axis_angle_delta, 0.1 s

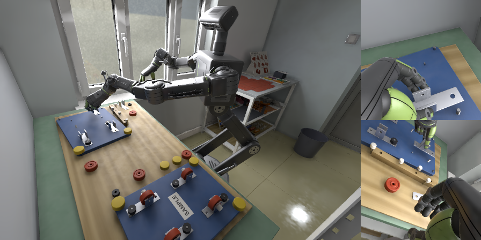R 397 -182 174, -1 1 -100, 94 34 0, 27, tips 15 26 125, 21 67 125, 4 68 125, -12 68 122, -28 70 109. L 706 -26 92, 27 -36 -89, -80 -60 0, 23, tips 15 -27 124, 24 -64 125, 6 -65 125, -11 -42 56, -22 -41 51. Base. Camera 364 882 565, -16 -84 -52, -99 14 8

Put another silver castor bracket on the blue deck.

right position: 0.0 0.0 0.0; gripper: 2.6; thumb: 0.0 0.0 0.0; index: 0.0 -0.1 0.0; middle: 0.0 -0.1 0.0; ring: 0.0 0.0 0.0; little: 0.0 0.0 0.0
left position: 0.1 -0.4 -0.4; rotation: -0.09 -0.94 0.34 0.2; gripper: 0.8; thumb: 0.4 -3.4 -1.4; index: -0.2 1.8 -0.6; middle: -0.1 1.6 -0.7; ring: 0.0 0.0 0.0; little: 0.0 0.0 0.0
base: 0.0 0.0 0.0
